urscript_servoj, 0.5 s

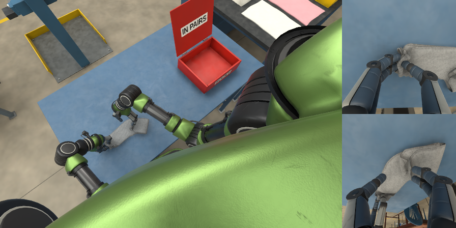R joints -31 3 98 24 -70 163, 422 66 52, -21 12 -97, -62 -78 4, 55, tips 0 -37 145, 12 36 147, -12 35 147. L joints 19 -18 112 46 -93 92, 362 218 17, 4 -10 -99, 32 -94 11, 0, tips 0 10 145, 12 -3 147, -12 -4 146. Torso joints 673. Base. Camera 81 -25 852, 31 -17 -94, -47 -88 0
servoj([-0.5380, 0.0514, 1.7166, 0.4229, -1.2157, 2.8399]) # right
rq_move(144) # right
set_thumb([0.000, -0.037, 0.145]) # right
set_index([0.012, 0.036, 0.147]) # right
set_middle([-0.012, 0.035, 0.147]) # right
servoj([0.3311, -0.3135, 1.9512, 0.8084, -1.6186, 1.6103]) # left
rq_move(255) # left
set_thumb([0.000, 0.010, 0.145]) # left
set_index([0.012, -0.003, 0.147]) # left
set_middle([-0.012, -0.004, 0.146]) # left
set_torso([0.673])
set_base([0.000, 0.000, 0.0000])

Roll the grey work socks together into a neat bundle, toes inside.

servoj([-0.5616, -0.2643, 2.0371, 0.2985, -1.0374, 2.7664]) # right
set_index([0.012, 0.036, 0.146]) # right
servoj([0.3282, -0.3128, 1.9431, 0.8025, -1.6127, 1.6084]) # left
set_thumb([0.000, -0.021, 0.126]) # left
set_index([0.012, 0.023, 0.132]) # left
set_middle([-0.012, 0.020, 0.132]) # left
set_base([0.000, 0.000, 0.0001])
